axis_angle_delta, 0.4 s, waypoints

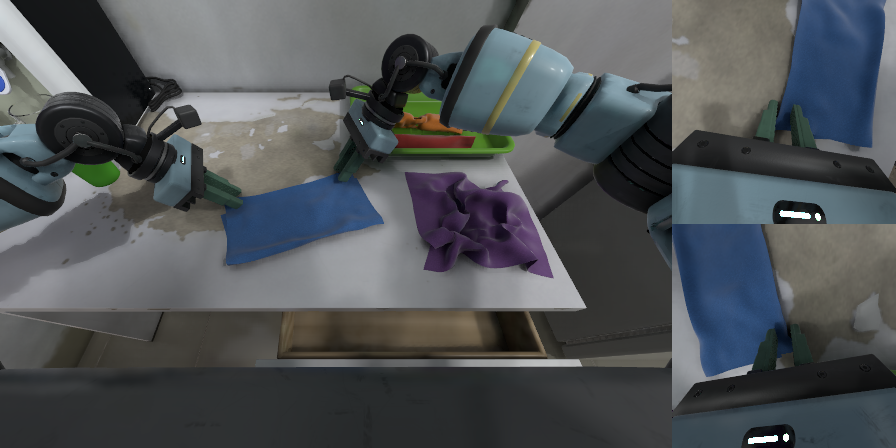R 590 -14 142, -15 47 -87, 96 29 -1, 20. L 523 193 142, 17 -53 -83, -95 -30 0, 20. Base. Head 0 57. Camera 234 0 496, 54 0 -84, 0 -100 0

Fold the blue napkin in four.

right position: 0.3 0.0 0.4; rotation: 0.64 -0.76 -0.08 0.4
left position: 0.0 0.0 0.0
head: -0.1 -0.1
